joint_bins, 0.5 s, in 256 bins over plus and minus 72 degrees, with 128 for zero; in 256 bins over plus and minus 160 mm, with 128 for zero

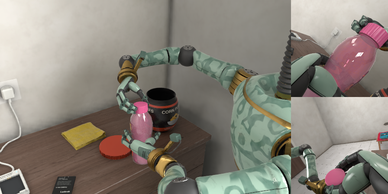R joints 105 53 68 69 -7 -80 -18, 389 -144 219, -65 64 -42, 70 71 0, 35, tips 13 15 104, 17 62 105, 4 64 105. L joints 83 10 58 103 -40 49 34, 384 -156 112, -4 -100 -9, -100 4 0, 81, tips 13 12 103, 18 -90 104, 3 -90 105. Torso joints 451. Camera 363 538 599, 1 -89 -46, -100 -1 0

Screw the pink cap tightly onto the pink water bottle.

128 128 128 128 128 128 128 66 128 128 128 128 128 128 128 128 128 129 134 127 133 125 128 129 255 128 127 129 128 129 129 128 128 128 128
